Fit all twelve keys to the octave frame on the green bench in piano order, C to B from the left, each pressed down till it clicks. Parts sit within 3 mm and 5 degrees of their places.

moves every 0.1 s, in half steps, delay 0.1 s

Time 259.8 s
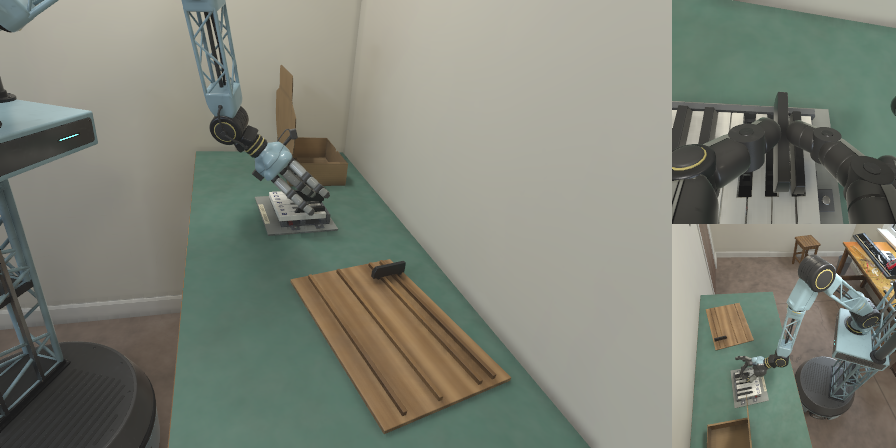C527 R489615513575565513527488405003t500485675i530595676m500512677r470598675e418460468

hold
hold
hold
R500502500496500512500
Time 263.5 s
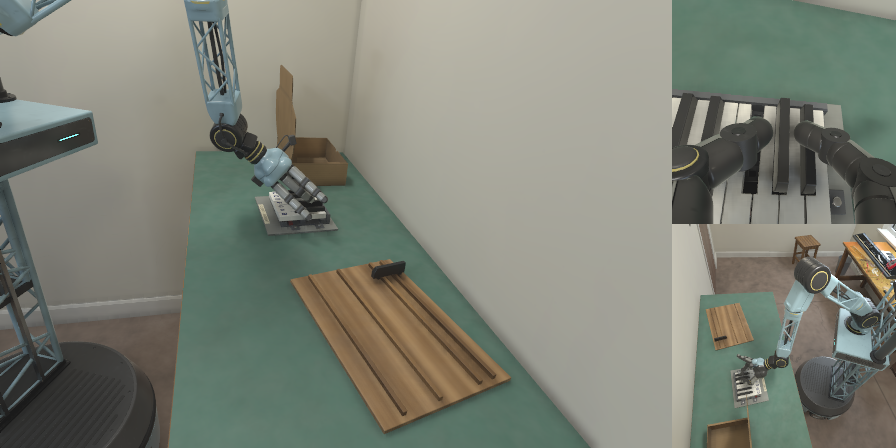C527 R489618513574565517532489406017t500478676i530623659m500519678r470624657e421463467

hold
Rt500506500m500494500
Rt500506500m500494500
Rt500505500m500494500
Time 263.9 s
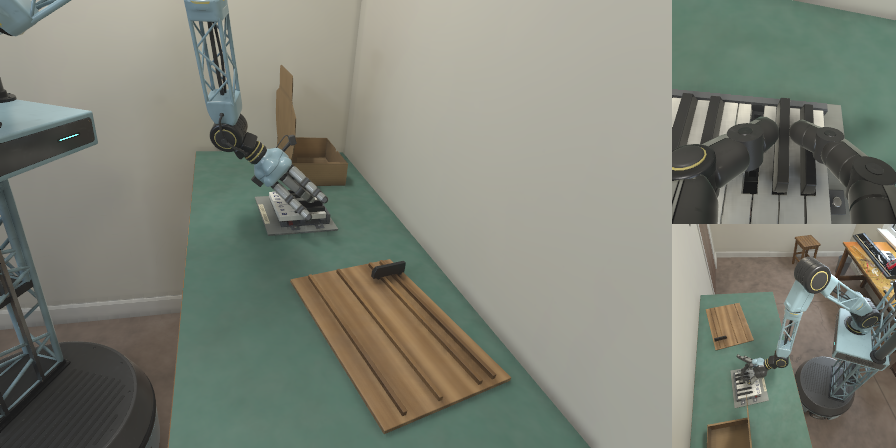C527 R489618513574565517532489406006t500484676i530621660m500514679r470625657e421463467

Rt500506500m500494500
Rt500503499i500503497m500495498
R500500500t500511495i500501499m500483492r500497503
R500504500t500514493i500495504m500478489r500491507
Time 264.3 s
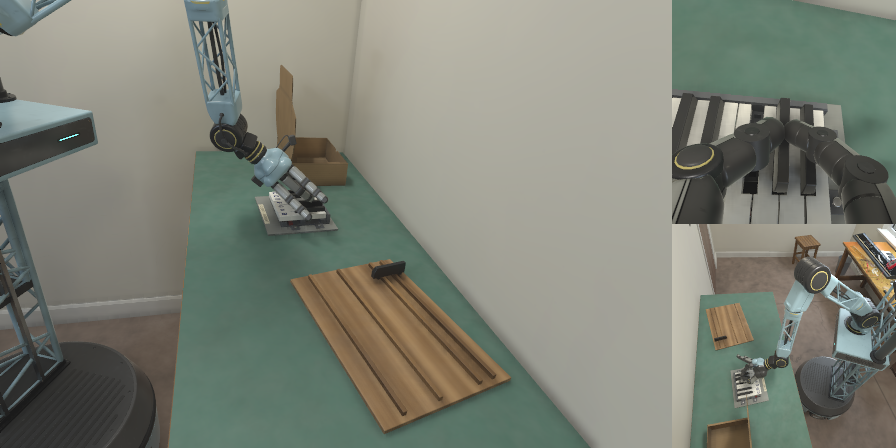C527 R489618513574565517532489406000t500489676i530621660m500509678r470625657e421463467

R500510500t500508497i500489509m500488495r500491507
R503512501i500490508m500488495r500492506
R503514501t500516493i500496503m500476488r500492506
R503518501t500524487m500464477r500492505
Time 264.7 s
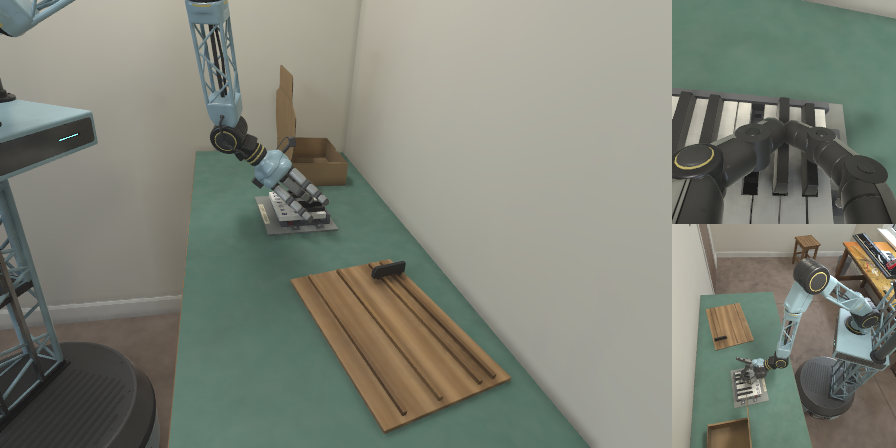C527 R489620513574565517531489406000t500490675i530611668m500508678r470615665e422465467

R506522501t500525486i500499500m500462476r500492505
Rr500492505
Ri500499501r500492505
Ri500494503r500492505
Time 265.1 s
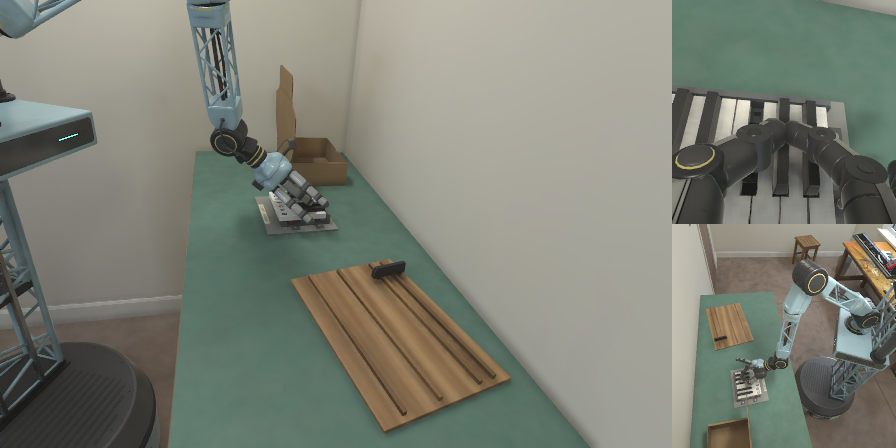C527 R489621513574565517531489406000t500491675i530608670m500508677r470606671e423466467

Ri500493504r500493503
Rt500523487i500496502m500463476r500496502
R503504501t500515492i500505497m500473485r500505497
R500500500t500500498i500515490m500494495r500517490
